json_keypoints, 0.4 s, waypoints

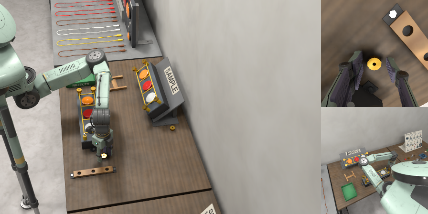R 423 -384 21, 0 0 -100, -91 -41 0, 45. Base. Camera -49 -1414 1423, 43 58 -70, 83 -55 6
{"arm": {"points": [423.2, -384.2, 140.6, 452.3, -370.5, 20.5, 393.3, -396.9, 20.6]}, "base": [0.0, 0.0, 0.000]}

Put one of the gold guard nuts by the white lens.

{"arm": {"points": [423.3, -384.2, 140.9, 439.1, -376.5, 20.9, 406.7, -391.1, 21.0]}, "base": [0.0, -0.1, 0.000]}
